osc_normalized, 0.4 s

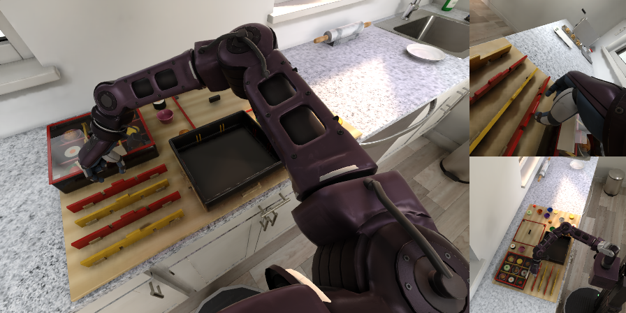R 508 69 997, 0 0 -100, 0 100 0, 23, tips 13 14 104, 13 63 105, 5 36 62, -8 34 55, -18 33 49. Base. Camera 116 -41 1419, 53 -32 -79, -52 -85 0

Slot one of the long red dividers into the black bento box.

[0.001, -0.002, -0.150, 0.007, -0.016, 0.001, 0.37, 0.000, -0.011, 0.003, 0.000, 0.013, 0.002, 0.000, 0.000, 0.000, 0.000, -0.007, 0.001, -0.001, -0.002, 0.007, 0.000, 0.000, 0.000]
